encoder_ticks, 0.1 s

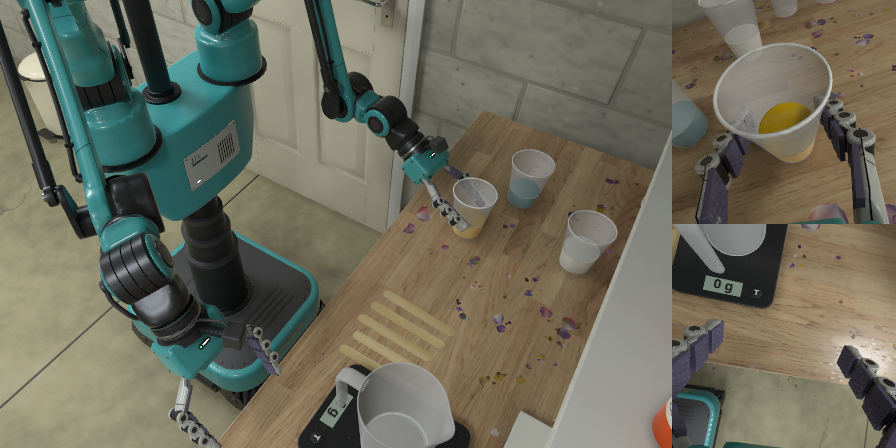R joints 33 36 130 17 65 -36, 631 -481 122, 50 0 -87, -1 -100 0, 116. L joints -7 51 164 0 30 -1, 717 97 52, 86 -10 -50, -12 -99 -1, 67. Torso joints 235. Camera 908 -674 844, -37 56 -74, 83 55 0
2420,2460,3532,2245,2785,1640,116,1972,2629,3909,2051,2385,2042,67,235

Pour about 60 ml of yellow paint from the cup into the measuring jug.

2420,2461,3532,2245,2785,1640,116,1973,2627,3908,2053,2386,2039,64,235
